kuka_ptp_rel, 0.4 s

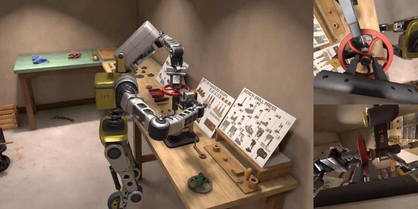R joints 72 68 -79 111 -7 59 -3, 357 -106 363, -20 98 0, 1 0 -100, 15. L joints 127 10 -96 95 -54 88 -26, 341 -30 387, 0 0 -100, -95 32 0, 39. Torso joints 464. Base. Camera 14 -1520 1005, 13 89 -44, 99 -14 1

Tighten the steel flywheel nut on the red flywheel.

R: PTP_REL {A1 -0.04, A2 -0.05, A3 -0.02, A4 -0.05, A5 -0.02, A6 0.00, A7 -0.04}
R: GRIP(0.0)
L: PTP_REL {A1 7.85, A2 -1.27, A3 -8.79, A4 0.16, A5 7.95, A6 -6.47, A7 45.39}
